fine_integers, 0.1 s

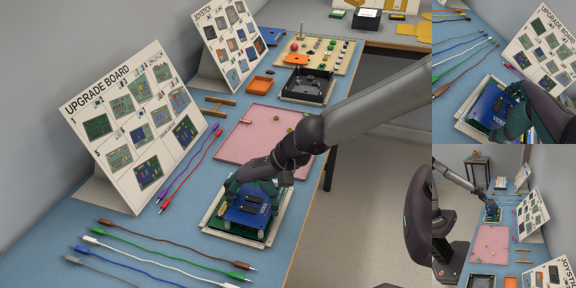R 480 205 46, 0 0 -100, 100 2 0, 88, tips 16 -4 124, 20 99 125, 5 99 125, -13 98 121, -27 94 107. Base. Camera 276 859 693, 33 -75 -57, -92 -39 -3
48039,20471,4635,22015,22358,-51,8785,1599,-401,12386,2031,9861,12522,460,9906,12511,-1338,9840,12128,-2748,9444,10712,0,0,0

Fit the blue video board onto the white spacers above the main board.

48055,20435,4364,22016,22360,-61,7284,1499,698,12486,2000,9213,12631,492,9644,12520,-1238,9640,12128,-2816,9499,10713,-1,1,1
